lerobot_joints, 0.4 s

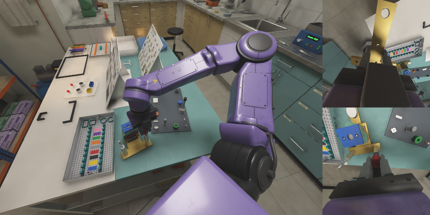R joints 137 53 50 132 85 88 50, 371 -179 137, 0 0 -100, -17 -99 0, 25. L joints 155 -15 -28 83 54 -98 35, 521 319 316, 0 0 -100, 51 -86 0, 34. Torso joints 736. Base. Head -40 49. Camera 110 -50 600, 51 -42 -75, -64 -77 0
{"right_j1.pos": 137.1, "right_j2.pos": 52.8, "right_j3.pos": 50.2, "right_j4.pos": 131.7, "right_j5.pos": 85.3, "right_j6.pos": 87.6, "right_j7.pos": 50.3, "right_grip.pos": 26, "left_j1.pos": 155.0, "left_j2.pos": -14.7, "left_j3.pos": -28.3, "left_j4.pos": 82.7, "left_j5.pos": 53.9, "left_j6.pos": -97.9, "left_j7.pos": 35.3, "left_grip.pos": 36, "t1.pos": 736.3, "forward.pos": 0.0, "left.pos": 0.0, "turn_left.pos": 0.0, "pan.pos": -40.0, "tilt.pos": 48.7}

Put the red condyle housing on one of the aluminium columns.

{"right_j1.pos": 133.6, "right_j2.pos": 52.3, "right_j3.pos": 48.3, "right_j4.pos": 132.6, "right_j5.pos": 82.1, "right_j6.pos": 83.3, "right_j7.pos": 53.8, "right_grip.pos": 20, "left_j1.pos": 155.1, "left_j2.pos": -14.8, "left_j3.pos": -28.3, "left_j4.pos": 82.7, "left_j5.pos": 53.9, "left_j6.pos": -98.0, "left_j7.pos": 35.3, "left_grip.pos": 27, "t1.pos": 736.5, "forward.pos": 0.0, "left.pos": 0.0, "turn_left.pos": 0.0, "pan.pos": -39.9, "tilt.pos": 48.7}
